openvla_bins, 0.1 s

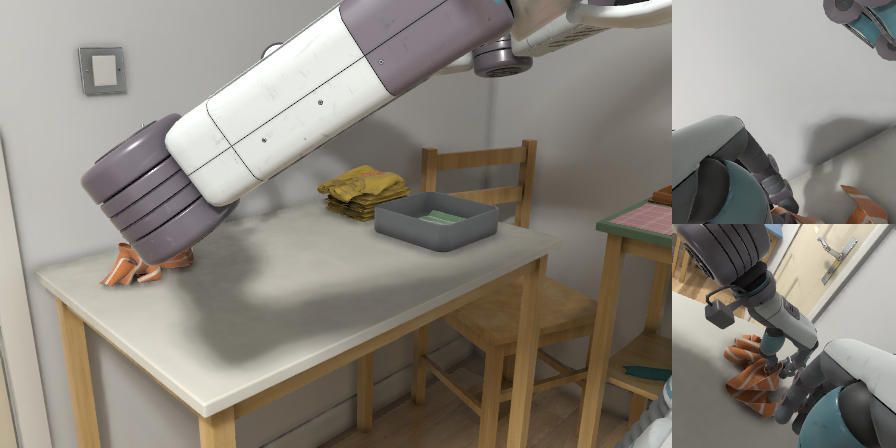R -210 -91 1251, 0 95 30, -92 12 -37, 38, tips 21 29 153, 30 88 155, 6 88 155. L -377 29 1198, -21 86 47, 74 45 -50, 0, tips 22 -51 151, 30 -67 154, 6 -67 152. Camera 439, 0 -95 -30

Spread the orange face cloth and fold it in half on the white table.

128 128 128 128 128 128 82 128 128 128 128 128 128 128 128 128 128 128 128 128 128 128 0 128 127 127 128 128 128 128 128 128
